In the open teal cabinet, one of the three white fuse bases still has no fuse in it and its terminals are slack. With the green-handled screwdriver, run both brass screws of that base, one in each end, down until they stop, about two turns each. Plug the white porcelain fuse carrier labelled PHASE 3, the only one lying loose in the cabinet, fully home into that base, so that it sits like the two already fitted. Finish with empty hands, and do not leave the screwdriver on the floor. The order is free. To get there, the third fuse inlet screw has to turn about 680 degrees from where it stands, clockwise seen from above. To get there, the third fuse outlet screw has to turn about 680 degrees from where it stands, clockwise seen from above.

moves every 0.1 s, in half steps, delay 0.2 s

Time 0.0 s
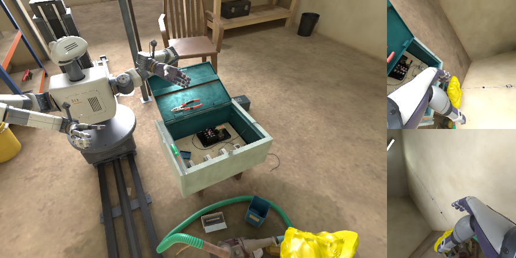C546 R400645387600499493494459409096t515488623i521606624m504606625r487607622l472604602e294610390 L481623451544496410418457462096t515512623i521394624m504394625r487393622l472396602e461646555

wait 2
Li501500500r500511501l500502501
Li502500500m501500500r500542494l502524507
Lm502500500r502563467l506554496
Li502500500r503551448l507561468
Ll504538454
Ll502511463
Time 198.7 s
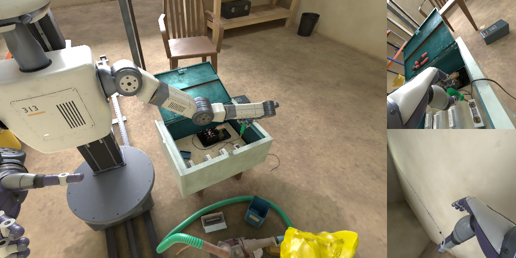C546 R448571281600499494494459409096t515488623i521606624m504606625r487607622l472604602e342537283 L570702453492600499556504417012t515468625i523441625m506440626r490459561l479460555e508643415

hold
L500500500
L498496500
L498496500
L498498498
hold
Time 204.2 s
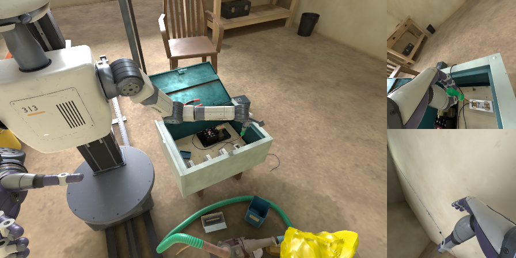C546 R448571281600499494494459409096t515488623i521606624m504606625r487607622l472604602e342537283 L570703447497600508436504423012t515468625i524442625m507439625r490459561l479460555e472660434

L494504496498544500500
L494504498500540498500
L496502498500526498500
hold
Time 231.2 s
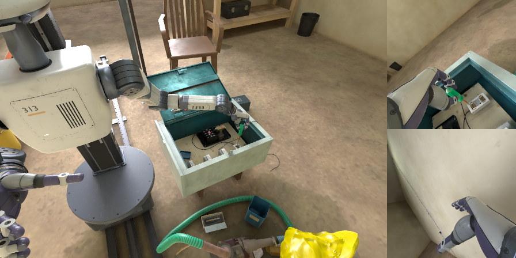C546 R448571281600499494494459409096t515488623i521606624m504606625r487607622l472604602e342537283 L566703449511599495405509470014t514469625i524441625m507439626r490459564l478460558e454654450

L496502500500538500500l501500499
L496502498500552500500
L494502500500560498500r500500499e518428561
L494500502500562498500t499497499e527438545
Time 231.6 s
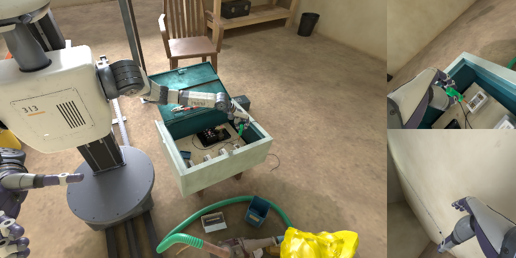C546 R448571281600499494494459409096t515488623i521606624m504606625r487607622l472604602e342537283 L565704448510599493401509495012t516468624i524441625m506439625r490459563l479460557e455646459

L496500504500562500500
L500500504498560500500
L502500502498548498500
L500498500498532498500
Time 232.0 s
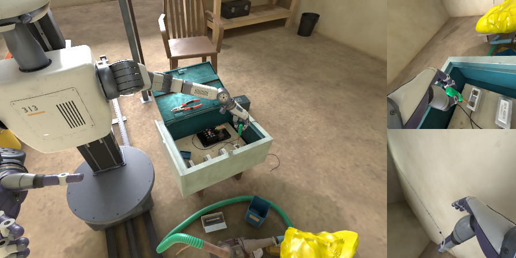C546 R448571281600499494494459409096t515488623i521606624m504606625r487607622l472604602e342537283 L564704449506599489408510537012t517467624i524441625m506440625r490459563l479460557e461637465

L500498500500516500500
L500498500500506500500
hold
L500500500
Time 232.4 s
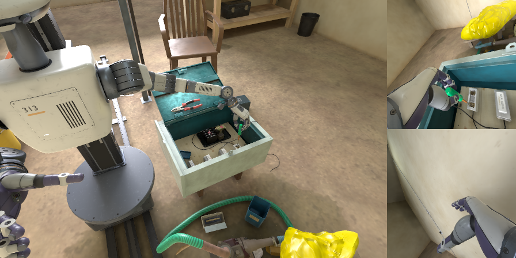C546 R448571281600499494494459409096t515488623i521606624m504606625r487607622l472604602e342537283 L564704449505599488414511551012t517467624i524441625m506440626r490459563l479460557e464637463

hold
L500500500500498500500
L500500500500486500500t497498500
L500500498500470502500
L500500498500452502500e466514499
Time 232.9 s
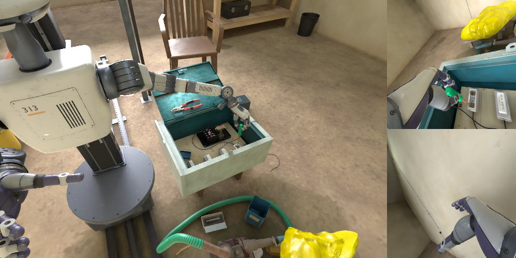C546 R448571281600499494494459409096t515488623i521606624m504606625r487607622l472604602e342537283 L564704449506599488414511549012t517467624i524441625m506439626r490459563l479460557e464637463

L500502496500442500500m500502499e455546477
L502500494500434498500t499498499r500500501l500500501e455566457
L502500496500428500500
L504500498502426500500
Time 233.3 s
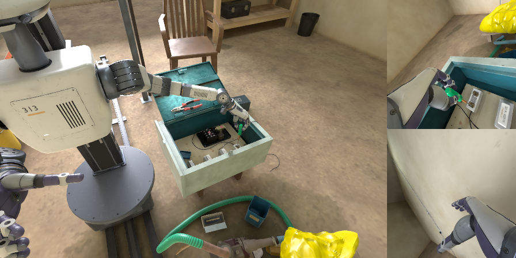C546 R448571281600499494494459409096t515488623i521606624m504606625r487607622l472604602e342537283 L564704448509599490402510517012t515468625i524441625m506439626r490459563l479460557e458641462

L504500500502434500500
L502500500500450500500
L500500500500470500500
hold
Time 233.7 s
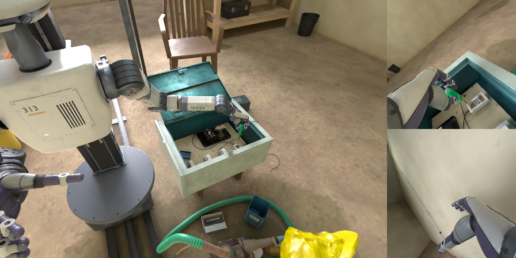C546 R448571281600499494494459409096t515488623i521606624m504606625r487607622l472604602e342537283 L565704448512599495405510469013t514468624i524441625m506439626r490459564l479460558e453656449

L500500500502496500500t502497500
hold
hold
L500500500500514502500
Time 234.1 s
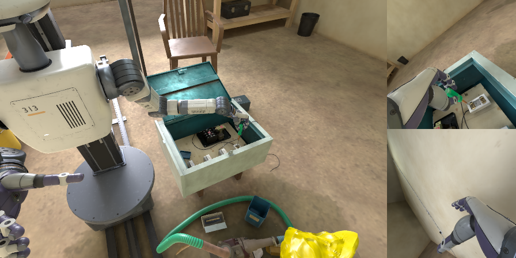C546 R448571281600499494494459409096t515488623i521606624m504606625r487607622l472604602e342537283 L565704448513599497409511460014t514469625i524441625m506439626r490459564l479460558e453659443

L500500500500528502500t502496499
L498502502500534500500
L498500500500532500500m500504499r500500499l500500499
L498500500500520500500
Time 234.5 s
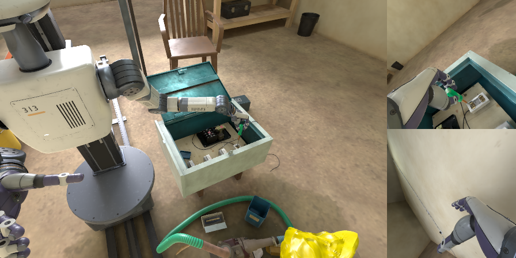C546 R448571281600499494494459409096t515488623i521606624m504606625r487607622l472604602e342537283 L565704448512599496404510472013t515468625i524441625m506439626r490459564l479460558e453657447

Lt499498499m500503499
L500500500
hold
hold
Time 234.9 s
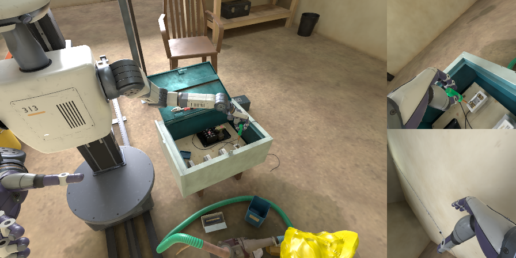C546 R448571281600499494494459409096t515488623i521606624m504606625r487607622l472604602e342537283 L565704448511599494402510484013t516468624i524441625m506440626r490460563l478460557e453652453

L500500500500508500500
L500500500500518500500
L500500502500532500500
L498500502498540500500
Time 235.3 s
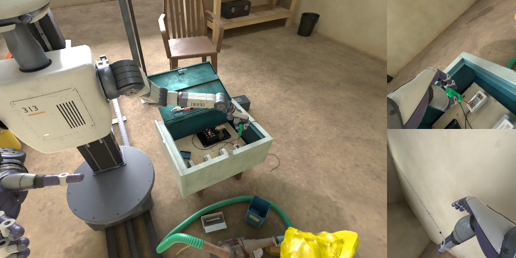C546 R448571281600499494494459409096t515488623i521606624m504606625r487607622l472604602e342537283 L565704448511599494401510490013t516468624i524441625m506440625r490460563l478460557e454650455

L498500502498536500500
L500500502500524500500
L500500500500512500500
L500500502
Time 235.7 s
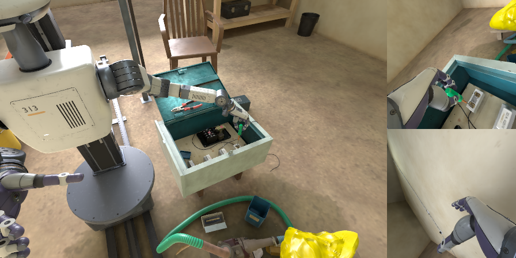C546 R448571281600499494494459409096t515488623i521606624m504606625r487607622l472604602e342537283 L564704448509599491401510513013t516468624i524441625m506440625r490460563l478460557e457642462

hold
L500500500
L500500498502500500500
L500502496512500498500
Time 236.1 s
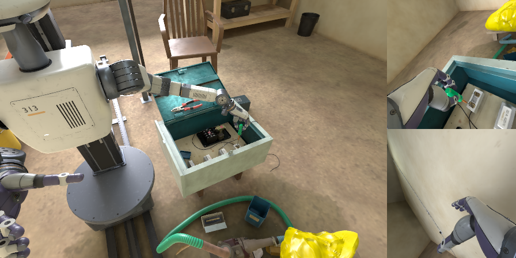C546 R448571281600499494494459409096t515488623i521606624m504606625r487607622l472604602e342537283 L564704448509599491402510515012t516468624i524441625m506440625r490460563l478460557e457641462

L498502496522500497500
L498502494526500495500
L498504496528500495500t499498500
L500504494528500495500m500501499r500500501l501500501
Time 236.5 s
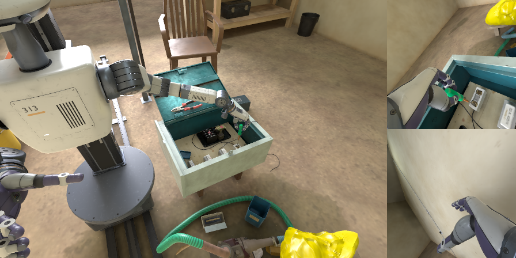C546 R448571281600499494494459409096t515488623i521606624m504606625r487607622l472604602e342537283 L564704448510599501402510516012t516468624i524441625m506440625r490460563l478460557e456642462

L500502494528500497500
L500502496518500499500
hold
hold
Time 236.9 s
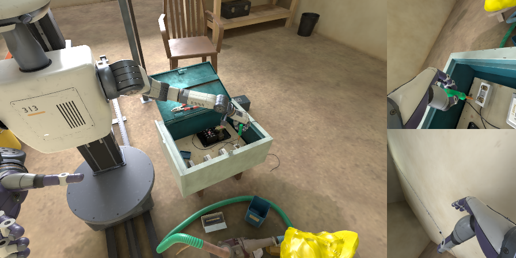C546 R448571281600499494494459409096t515488623i521606624m504606625r487607622l472604602e342537283 L564704448513597521402509518013t515468624i524441625m506439625r490460564l479461558e455647458

Lm500502500
L500500500502500498500
L500500500510500496500
L500502498518500497500
L500504494522500497500
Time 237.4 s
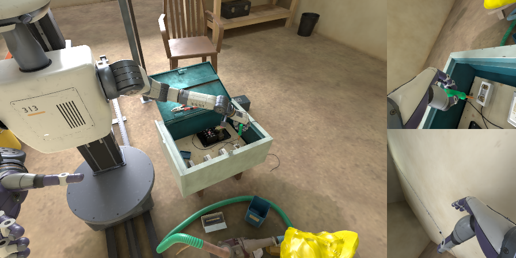C546 R448571281600499494494459409096t515488623i521606624m504606625r487607622l472604602e342537283 L564704448514596523402510518013t515468624i524441625m506439626r490460564l479461558e454648457

L498504496524500495500
L498504496524500495500
L498504496522500497500
L500502498514500498500
